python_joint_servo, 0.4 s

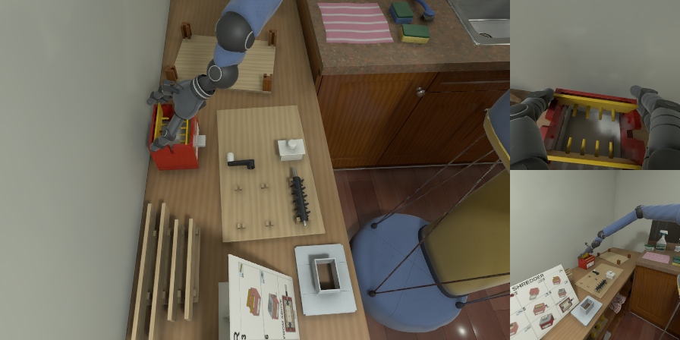R joints 99 46 -125 97 -27 -35 -142, 1002 -333 148, 76 -3 -65, 1 -100 6, 138, tips 0 -82 176, 15 71 180, -15 87 176. Torso joints 749. Base. Camera 802 262 843, -8 -50 -86, -99 12 2
arm.servo_j([1.735, 0.796, -2.175, 1.695, -0.475, -0.612, -2.486])
arm.gripper.move(0.138)
arm.move_thumb(0.000, -0.082, 0.176)
arm.move_index(0.015, 0.071, 0.180)
arm.move_middle(-0.015, 0.087, 0.176)
torso.move(0.749)
base.move(0.000, 0.000, 0.000)

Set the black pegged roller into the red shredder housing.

arm.servo_j([1.735, 0.798, -2.175, 1.695, -0.474, -0.610, -2.488])
arm.gripper.move(0.152)
arm.move_thumb(0.000, -0.090, 0.177)
arm.move_index(0.015, 0.087, 0.179)
arm.move_middle(-0.015, 0.091, 0.177)
